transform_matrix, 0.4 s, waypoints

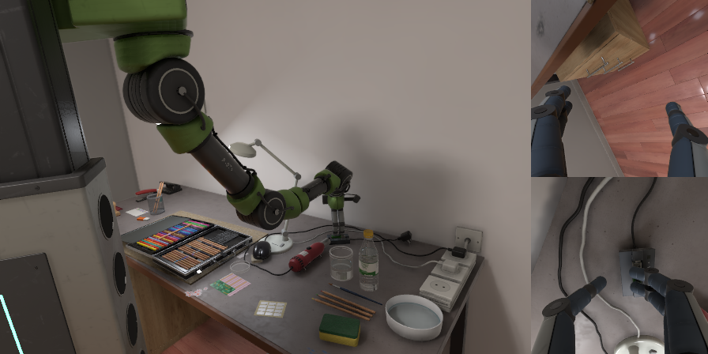R 437 -719 710, -1 0 -100, -96 27 1, 31, tips 0 -27 145, 12 21 145, -12 22 145. L 689 274 690, 48 0 -88, -88 0 -48, 126, tips 0 75 145, 12 -74 147, -12 -74 147. Camera -608 -263 1252, 94 -19 -28, -22 -97 -9
right matrix: -0.270 -0.963 -0.008 0.437 -0.963 0.270 -0.004 -0.719 0.006 0.007 -1.000 0.710; gripper: 0.031; thumb: 0.000 -0.027 0.145; index: 0.012 0.021 0.145; middle: -0.012 0.022 0.145
left matrix: 0.000 -0.878 0.478 0.689 -1.000 -0.001 0.000 0.274 0.001 -0.478 -0.878 0.690; gripper: 0.126; thumb: 0.000 0.075 0.145; index: 0.012 -0.074 0.147; middle: -0.012 -0.074 0.147

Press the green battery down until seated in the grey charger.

right matrix: -0.271 -0.963 -0.005 0.436 -0.963 0.271 0.002 -0.718 -0.001 0.005 -1.000 0.715; gripper: 0.040; thumb: 0.000 -0.027 0.146; index: 0.012 0.030 0.148; middle: -0.012 0.031 0.148
left matrix: 0.000 -0.878 0.478 0.689 -1.000 0.000 0.000 0.273 0.000 -0.478 -0.878 0.690
